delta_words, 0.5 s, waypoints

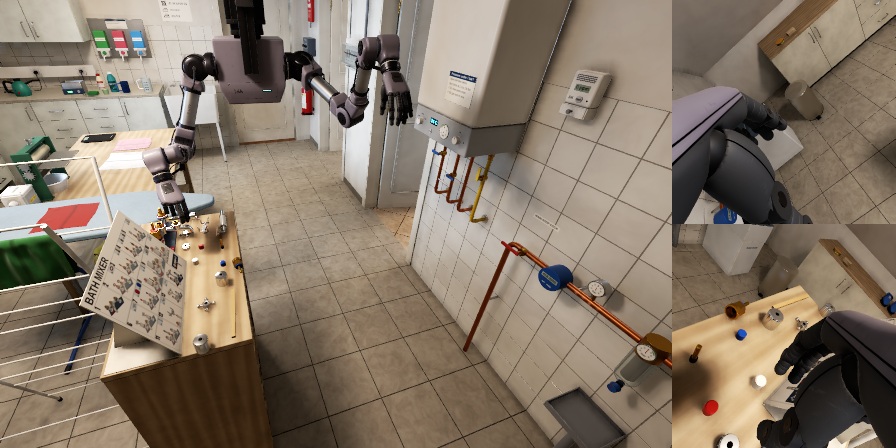R -563 666 1003, -1 100 0, 63 1 -78, 46, tips 15 16 124, 23 77 125, 5 78 125, -11 40 66, -27 38 59. L 185 301 1088, 0 100 0, -25 0 97, 96, tips 15 12 123, 26 -105 124, 5 -106 125, -16 -106 122, -40 -102 103. Base. Camera 831, 1 57 82, 100 -3 0

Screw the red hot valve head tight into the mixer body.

R left 103 up 4 near 28 tipaway 0 open 1t500500500i500500500m500501500r500500500l500500499 L left 1 tipaway 0 B500500500
